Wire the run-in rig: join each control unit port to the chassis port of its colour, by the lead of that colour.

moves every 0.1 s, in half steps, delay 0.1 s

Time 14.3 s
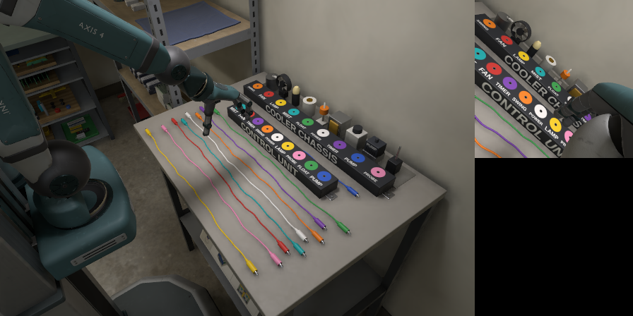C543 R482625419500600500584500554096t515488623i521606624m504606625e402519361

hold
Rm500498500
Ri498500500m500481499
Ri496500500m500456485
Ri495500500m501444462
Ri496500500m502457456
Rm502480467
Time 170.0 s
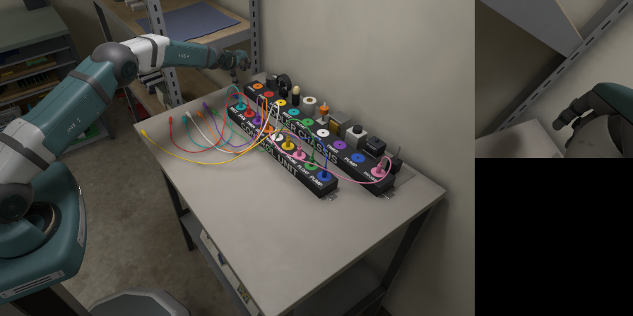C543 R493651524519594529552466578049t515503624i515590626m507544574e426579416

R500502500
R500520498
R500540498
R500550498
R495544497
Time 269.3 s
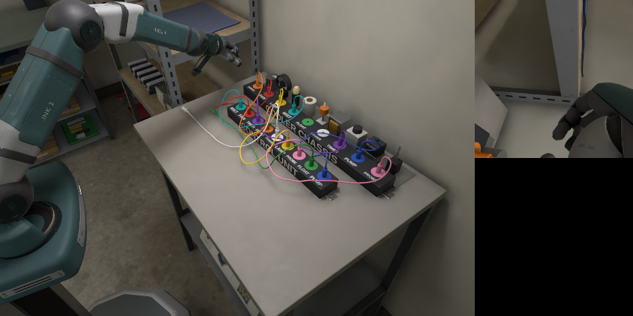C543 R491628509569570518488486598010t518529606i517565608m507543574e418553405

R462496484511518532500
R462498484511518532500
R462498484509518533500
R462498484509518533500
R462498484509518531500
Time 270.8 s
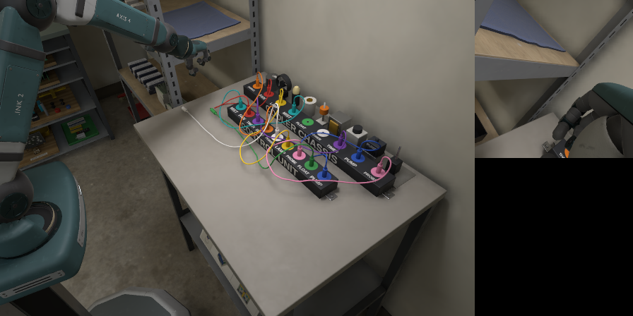C543 R458629496504597522556480580010t518529606i517565608m507543574e407537394

R457530481507522529500
R459552483504522528500
R462574484504520526500
R471592488502514518500
R479598490502508510500
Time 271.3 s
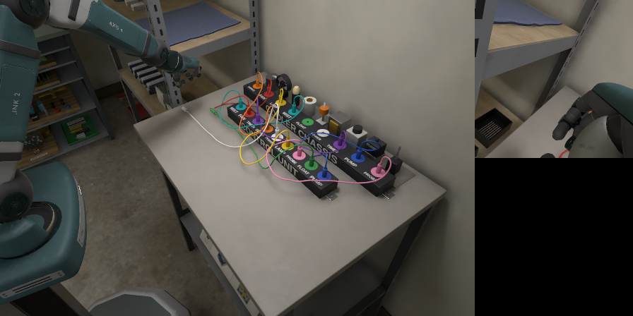C543 R447639491484595528575493566010t518529606i517565608m507543574e405537394

R487588495501504506500
R491566496
R495536497
R498512498500500500500
hold
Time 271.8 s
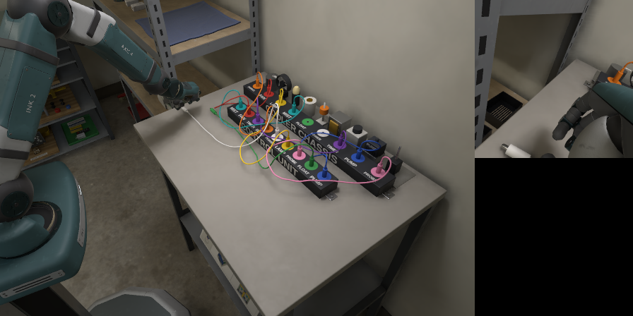C543 R443658490480593530578496563010t518529606i517565608m507543574e408544402

hold
R492514512500498500500
R485528524500496500500
R483542526500496500500
R487544523500496500500
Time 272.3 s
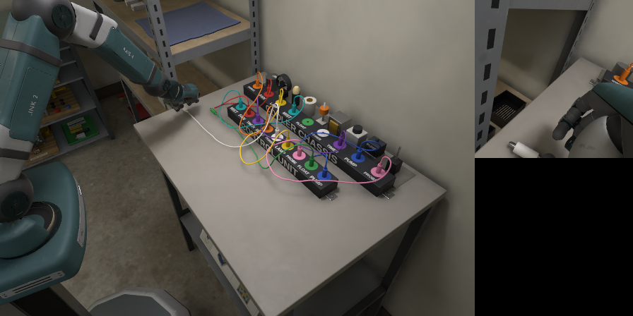C543 R441661492479593530577497564010t518529606i517565608m507543574e408547405

R490538512
R495528505
R500514500
hold
Rt500504501i501495500
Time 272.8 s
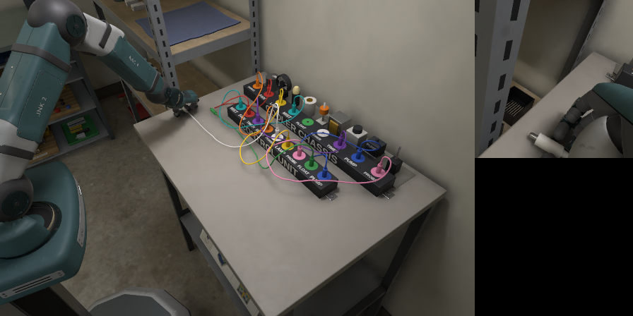C543 R439669495479593529575497566010t518529606i517565608m507543574e409553410

R500504500
Rt499504501i500495500
Ri500495500
Rt499502501i501495500
Rt499498501i501495500
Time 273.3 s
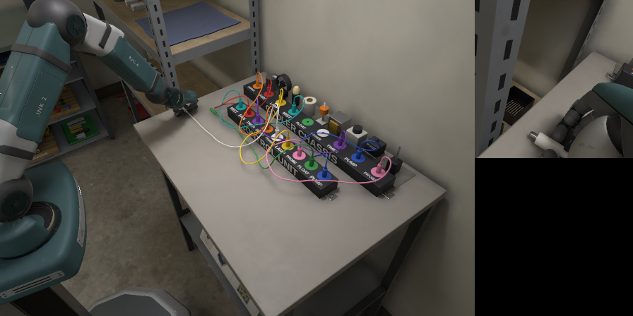C543 R439669495479593529575497566004t519533606i518560608m507543574e409553410

Rt500501499i501497498
Rt500510495i502490493m500500497
Rt501518490i503484488
Rt501519489i503483488m500500497
Rt502520489i503482488m500500497
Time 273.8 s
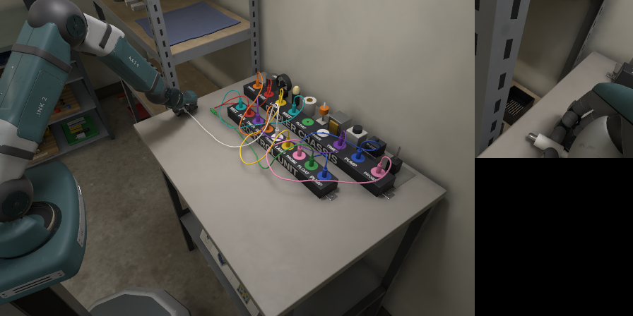C543 R439669495479593529575497566000t519535605i519556607m507544572e409553410

Rm500500497
Rm500500497
Ri504481488m500500497
hold
R502492498m500500497
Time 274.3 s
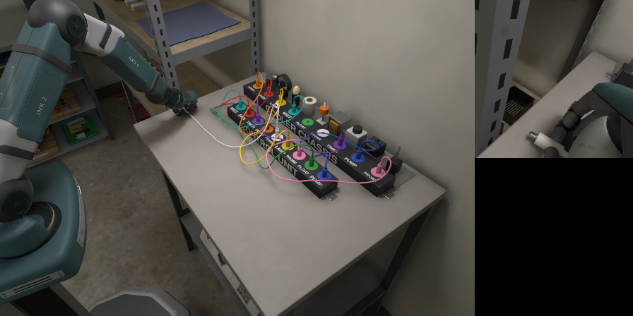C543 R439669495479593529575497566000t519536605i519556607m507544568e409553410

R503476495499498496500
R505454495500492490500t502518489i504483488m500500497
R503442497498482482500t501514492i503486491m500500497
R502434500497476476500t501510495i502490494
R502432500496474472500t501508496i502492495m500501498
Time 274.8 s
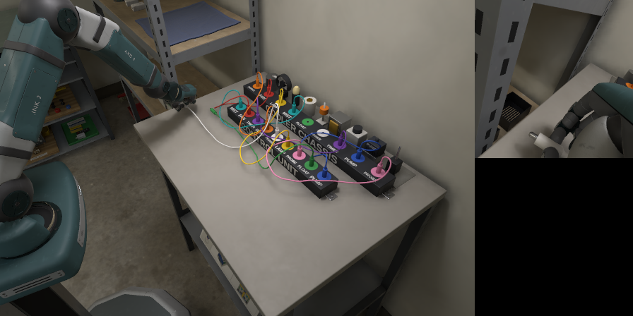C543 R440662494484595527571492570000t518535605i519555608m507544564e408548406

R500430500496474472500
R500432500495474470500i502491495
R500432500497474470500
R502432500497474470500
R505432497495476470500
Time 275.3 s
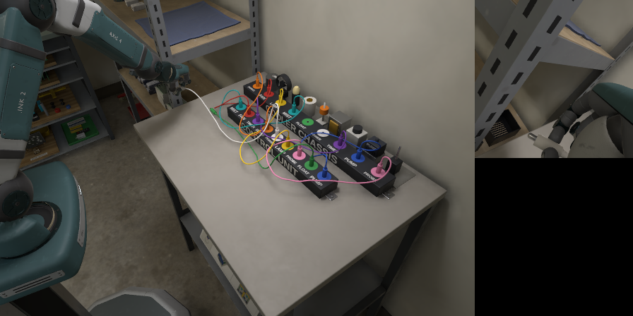C543 R442644494503597523548479585000t518535606i520556608m507545562e403539398

R511436493495476468500
R522442489495478468500
R537446481494482466500
R559458472493486467500
R582474463493492469500
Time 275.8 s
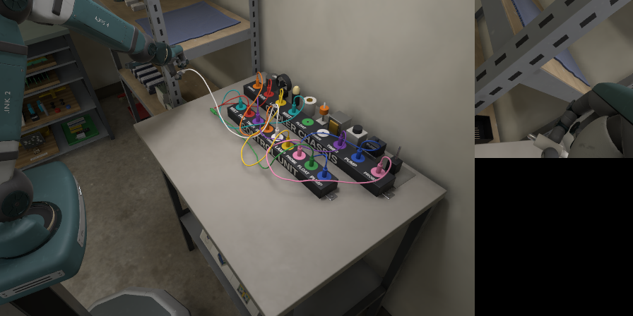C543 R447628492526594521523473593000t518535606i520556608m507545562e400532389

R597488456493498471500t502510495i501490495m500501501
R602494454494502473500
R602498452492502475500t502512494i501488493
R604498452490502476500t501514492i501486491
R604500452490502474500t502516490i502484489
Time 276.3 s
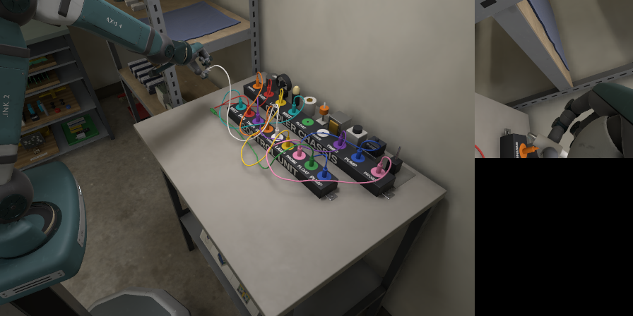C543 R469624482547587517514474596001t519535606i521556608m507545563e406532385

R604500452490502474500t502518489i503483488
R604500452488502476500t503520488i504482487
R604498452486504476500t502519489i504483489
R604500452486502476500i504483488
R604500452486502474500
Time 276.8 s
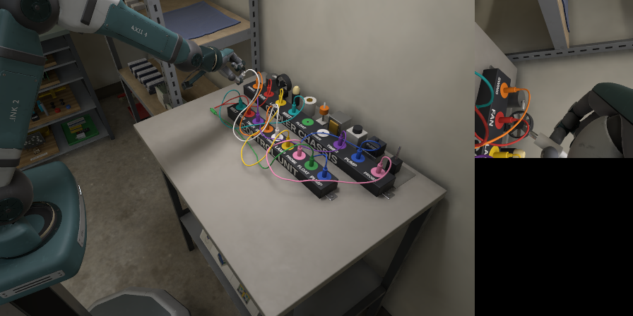C543 R498623469567574507510482598000t519535605i519555608m507546563e415535384

R604500452486502474500
R604500452485502477500t502520488i504482487
R604500452485502477500
R602498452483502477500
R601504455483502477500
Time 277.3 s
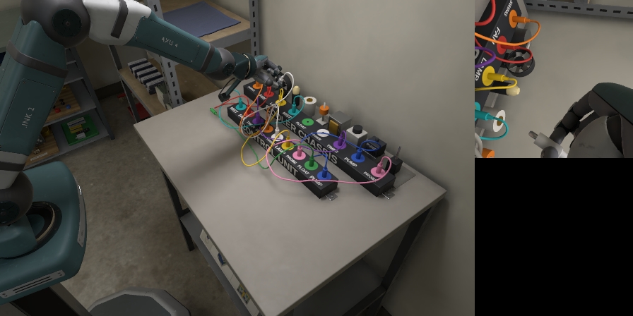C543 R526623457581558496509493599000t519535606i519556608m507546563e426541384

R597512456483502479500
R587528460486502483500
R574544465489502486500
R557554473492502490500
R541552481494502493500t501521487i504480485
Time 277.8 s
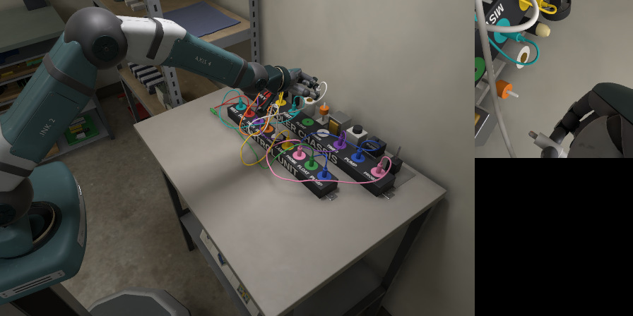C543 R549627446589543488511505599000t519536606i519556608m507546563e438553384

R526538488497502495500t501519489i504481487
Rt501516491i503484490m500500499
Rt501511494i502488493m500500498
Rt501510495i502489494m500500499
hold
